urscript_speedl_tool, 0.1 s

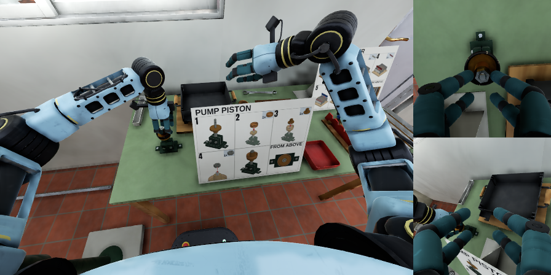R 87 231 420, -63 58 51, 77 44 46, 30, tips 19 -23 131, 19 23 131, -19 23 131, -19 -23 131. L -157 429 371, 0 100 0, -4 0 100, 22, tips 18 19 131, 19 -19 131, -19 -19 131, -19 20 131. Base. Camera 1373, 0 80 60, 100 0 0

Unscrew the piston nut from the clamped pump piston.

speedl(in_tool([0.000, 0.000, 0.000, 0.00, 0.00, 0.00]), a=5) # right
rq_move(185) # right
set_thumb([0.000, 0.000, 0.000]) # right
set_index([0.000, 0.000, 0.000]) # right
set_middle([0.000, 0.000, 0.000]) # right
set_ring([0.000, 0.000, 0.000]) # right
speedl(in_tool([0.003, 0.002, 0.007, -0.01, 0.00, 0.24]), a=5) # left
rq_move(222) # left
set_thumb([0.000, 0.000, 0.000]) # left
set_index([0.000, 0.000, 0.000]) # left
set_middle([0.000, 0.000, 0.000]) # left
set_ring([0.000, 0.000, 0.000]) # left
set_base([0.000, 0.000, 0.00])
